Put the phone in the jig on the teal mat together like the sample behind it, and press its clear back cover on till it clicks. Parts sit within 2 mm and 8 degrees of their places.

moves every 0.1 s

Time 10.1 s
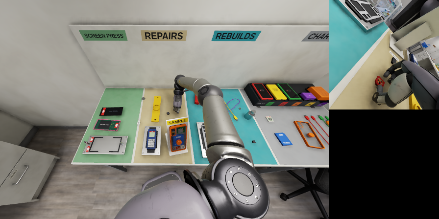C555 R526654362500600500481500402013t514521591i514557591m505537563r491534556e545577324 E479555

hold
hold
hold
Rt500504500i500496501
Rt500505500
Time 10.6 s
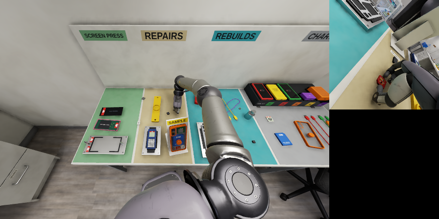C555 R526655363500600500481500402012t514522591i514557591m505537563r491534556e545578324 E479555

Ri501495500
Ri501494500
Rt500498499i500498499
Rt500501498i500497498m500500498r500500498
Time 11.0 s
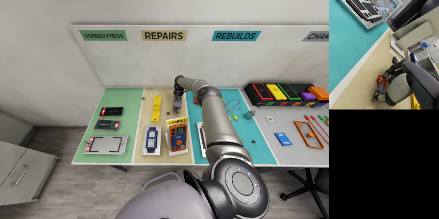C555 R526655363500600500481500402008t514524591i515552592m505537563r491534556e545578324 E479555

Rt501503498m500500497
Rt501505499i501497499r500500497
Ri501496499m500500497
Rm500500497r500500498
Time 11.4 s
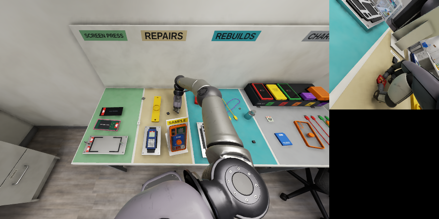C555 R526655363500600500481500402007t514525590i515552592m505537559r491534553e545578324 E479555

Rr500500498
Rm500500497r500500498
hold
R500496498m500500498r500501498
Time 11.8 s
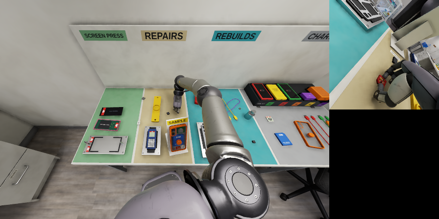C555 R526655363500600500481500402007t514525590i515552592m505537556r491534551e545578324 E479555

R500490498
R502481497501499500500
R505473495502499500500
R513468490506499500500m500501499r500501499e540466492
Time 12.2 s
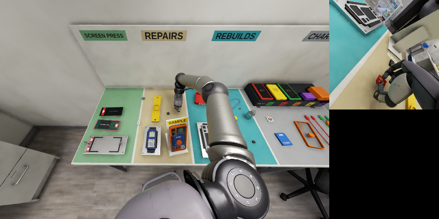C555 R527649362500600501481501402007t514525591i515552592m505537555r491535549e549573323 E479555

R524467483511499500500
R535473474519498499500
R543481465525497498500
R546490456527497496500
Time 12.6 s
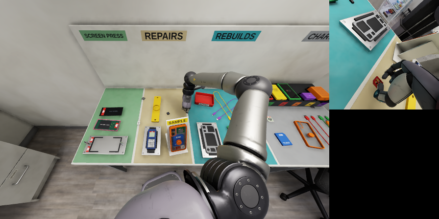C555 R538641356502598520483520403006t514525590i515551591m505538554r491536548e571559315 E479555

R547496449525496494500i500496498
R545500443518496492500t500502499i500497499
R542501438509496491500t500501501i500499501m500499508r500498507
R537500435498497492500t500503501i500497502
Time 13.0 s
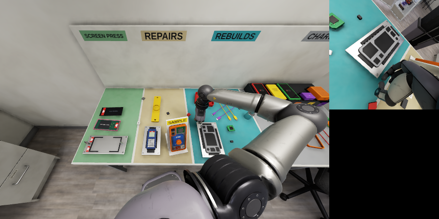C555 R556640336509590543490543410000t515529590i516547591m505536558r491534552e596565292 E479555

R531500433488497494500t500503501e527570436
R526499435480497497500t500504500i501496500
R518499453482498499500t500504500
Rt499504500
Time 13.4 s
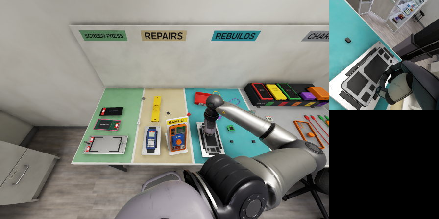C555 R563640318510595529494530405000t515533590i516544592m505537562r491534555e603585273 E479555

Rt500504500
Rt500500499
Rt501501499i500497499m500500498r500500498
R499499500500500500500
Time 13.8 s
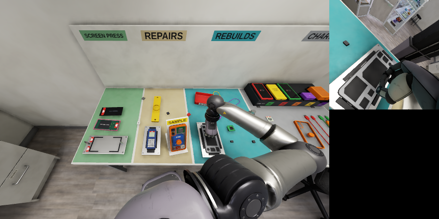C555 R564640316510596525494525403000t515534590i516543592m505537561r491534554e603585271 E479555

Rt500500501i499500502m500500498
Rt501494508i498512511
Rt499476514i497530514m500500501
Rt497463512i497539509m500500502r500500501
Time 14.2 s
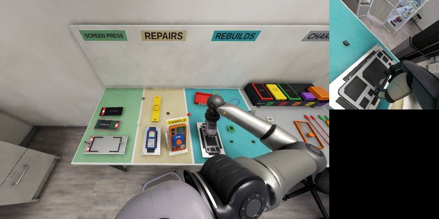C555 R564640316510596525494526404007t515526598i514556603m505537560r491534553e603586271 E479555

Rt499464505i499533501r500500502
Rt500478500
Rt500490498m500500501
Rt499496499
hold
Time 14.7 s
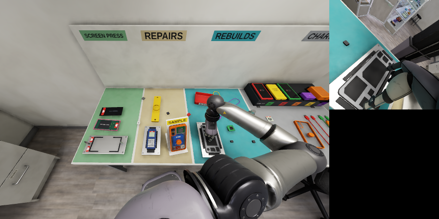C555 R564640316510596525494526404060t513490603i513589604m505537562r491534555e603585271 E479555

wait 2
R496500505502503502500t500503501i500494501
R492500512503506506500t500511501i500485501
R487500521506511511500t500511501i500485501
R484500528508515516500t500512500i500488500
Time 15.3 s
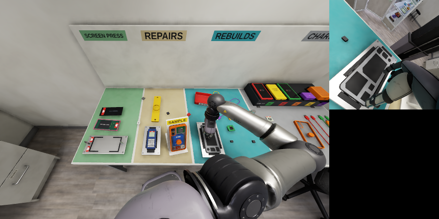C555 R562640319506596527487528405045t513499605i513575605m505537562r491534555e603585272 E479555

R481500533510520522500t500510500i500488500
R479500536510523527500t500511500i500493500
R478501537510525531500t500512500i500495500
R478501538509526534500t500501500e493530489
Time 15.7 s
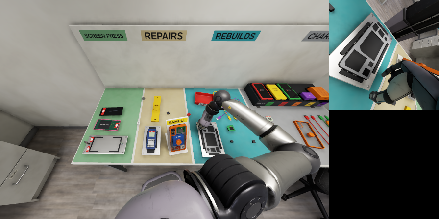C555 R555640331488591539455530416027t513511605i513565605m505537562r491534555e602589271 E479555

R478502539508526535500t500503499i500492499m500500498r500500498e490533491
R478504539506524534500t500503500i500498500m499500500r501500500
R478507537504520531500m500500501r500500501e490522503
R480511533502516526500t500503500i500499500m500500501r500500501e490518507
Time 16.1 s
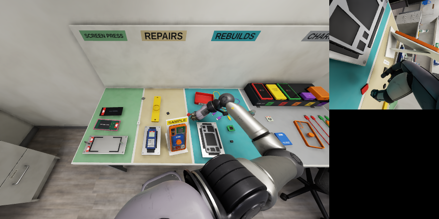C555 R547641345467579552425512434022t513515605i513562605m505536562r492534555e599599269 E479555

R486515523502510517500i500501500e491514507
R492517513501506509500
R496513505
hold
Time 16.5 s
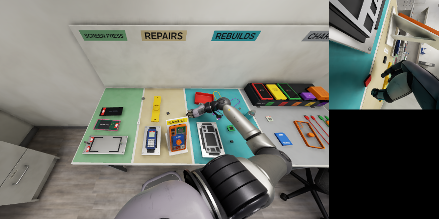C555 R543646351460572556419500442020t513516604i513562605m505537562r492534556e596603271 E479555

hold
hold
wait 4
R498499499
hold
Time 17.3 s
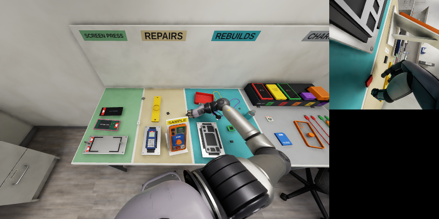C555 R543647351460572557418500442020t513516604i513563605m505537562r492534555e596604271 E479555

hold
hold
R500506501499499502500
R500512503497498504500
R500515503
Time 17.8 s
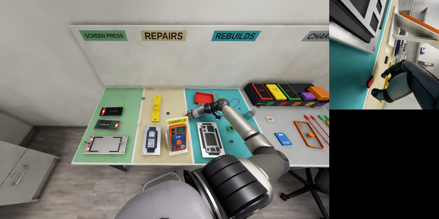C555 R543648351458572555419498441020t513516604i513563605m505537562r492534555e595605272 E479555

R500513502
R500510500
R500507500
hold
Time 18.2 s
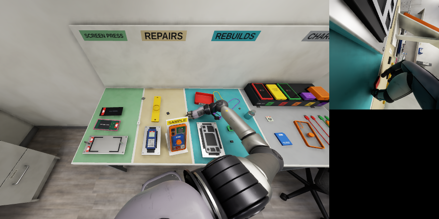C555 R543652352456572554420496441020t512517604i513563605m505537562r492534555e594606273 E479555

R499503500t501499500
hold
Rt502503500i500496500
Rt502504500
Ri500495500
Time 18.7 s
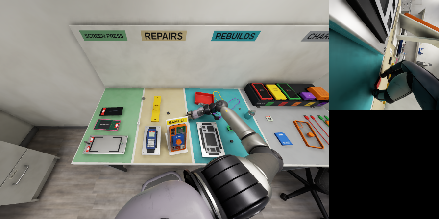C555 R543652352457572554420496441020t510517604i513561605m505537562r492534555e594607274 E479555

Rt502504500i500495500
Rt502504500i500495500
Ri500494500
Rt502504501i500494500
Ri501493500
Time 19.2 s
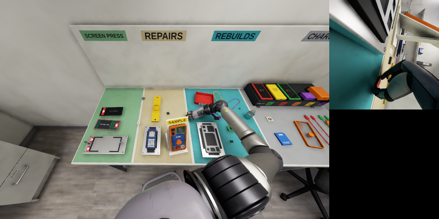C555 R543652352456572554420496441013t510520605i512556606m505536562r492534555e594607274 E479555

Rt502505500i501492499
Rt502507499i501492499
Ri501493498
Rt503510498i502489497m500500498r500500498
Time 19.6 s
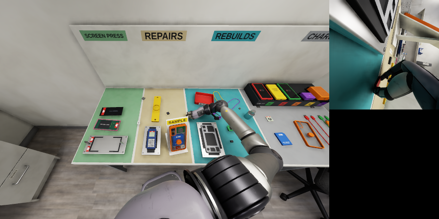C555 R543652352456572554420496441010t510522605i513554606m505537562r492534555e594607274 E479555

Rt503512497i502487496m500500497
Rr500500497
Ri502487496m500500497
Rr500500498
hold
Rm500500497r500500498
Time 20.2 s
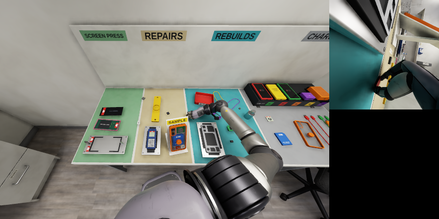C555 R543652352456572554420496441009t510523604i513553606m505537558r492534552e594607274 E479555

hold
R499501500
R499499500m500500498r500501498
R499496500
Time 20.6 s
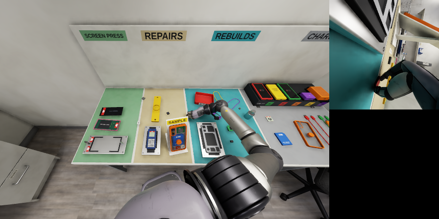C555 R543652352456572554420496441005t510526604i513550605m505537555r492534549e594606274 E479555

R500493500t503508498i502491497m500501498
R500491499i501495499m500501500r500501499
R499487500t501505499
R499488500t500502500i500499500
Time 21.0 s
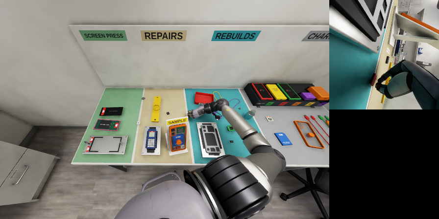C555 R543649352457572554420496441000t513531603i515543604m505538554r492535548e594605273 E479555

R499492500t499497502i499503502m500499508r500499507
Rt500500502i500501502
Rt500501501i500499501r500499506
R499499499t500504501i500497500
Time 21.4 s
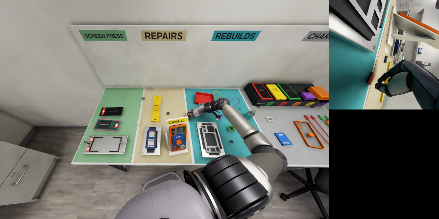C555 R543648352457572554420496441000t513531604i514544606m505537562r492534555e595604273 E479555

Rt500505500
Rt500505500
Rt500503499i500497499
Rt500498500i500502501
Rt500485502i499513502
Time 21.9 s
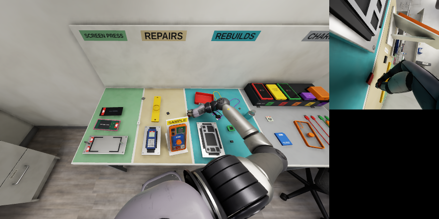C555 R543648352457572554420496441000t512534605i514544606m505537562r492534555e595604273 E479555

Rt500473502i498532502
Rt501466499i499541498
Rt501471497
Rt500479496
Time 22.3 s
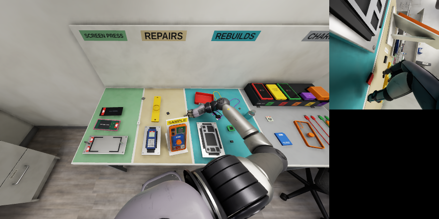C555 R543648352457572554420496441038t513505607i512575607m505537562r492534555e595604273 E479555

Ri500510497
hold
hold
hold
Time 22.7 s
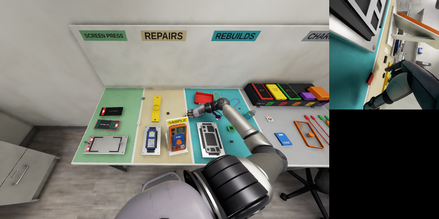C555 R543648352457572554420496441060t512490603i513588604m505537562r492534555e595604273 E479555

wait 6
R499493500t500508501i500494501
R499485500499501500500t500512497i500488495
R499474500494503501500t500515491i500488491e509480504
R499466501487507502500t500513487i500491488e513466509
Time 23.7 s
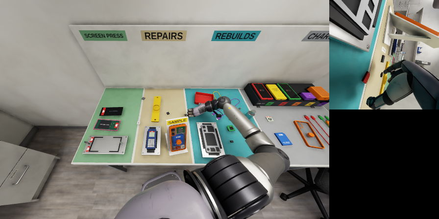C555 R543645352457572554419495441045t513499603i512577605m505537562r492534555e596602273 E479555

R499460502478513504500t500511489i500492489e514457513
R499458503471518504500t501511494i501490494
R499458504467522504500t501511498i501490498
R500461506465524503500t501505500i501495500
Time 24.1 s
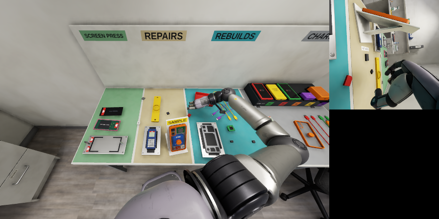C555 R544631352462585537411476462022t513516591i513564592m505537562r492534555e600589277 E479555

R501476508464526501500t500502500i500495500e502460516
R502495510463528499500e498453521
R502515509464529496500i500497500e493450526
R501528508465529494500t500501500e488456529
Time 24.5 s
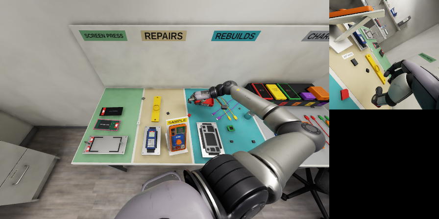C555 R544627354469595510405469504017t514518591i514559592m505537562r492534555e600574284 E479555

R500536506467528491500t500500499i500498499e484468529
R499539505469527490500t501503499i501496499m500500499r500500499e482483529
R498539504473524489500t500501500i500499500m499500500r500500501e482493527
R498538502478521489500t500503499i500498499m500500499r500500499e483498524
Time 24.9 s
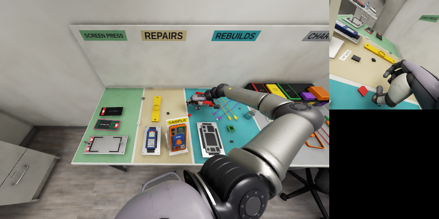C555 R545639355478596482410487542014t514520590i515556591m505537562r492534555e595565294 E479555

R498532501485514492500t500501500i499502500m500500501r500500501e487504518
R499525500492508496500e492508511
R499516500
hold
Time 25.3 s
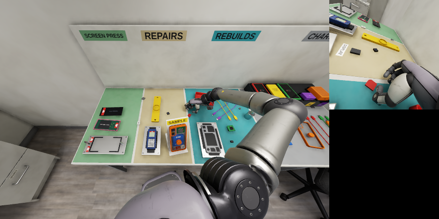C555 R545649356481594471416500555014t514521590i514558591m505537562r492534556e591567299 E479555

hold
hold
hold
R499504495500500499500
R499509492e505507496
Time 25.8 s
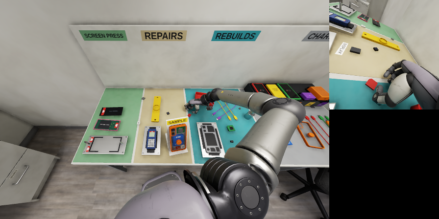C555 R545650356481594471416500555014t514521590i514558591m505537563r492534556e591567299 E479555

R498512490e505509495
R498511492e504507496
R498509495e501505500
R498507498e500504501
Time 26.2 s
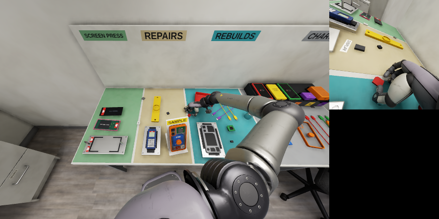C555 R544654353481594471416500555014t514521590i514558591m505537563r492534556e592570298 E479555

hold
R499501500
hold
Rt501504500i501496500
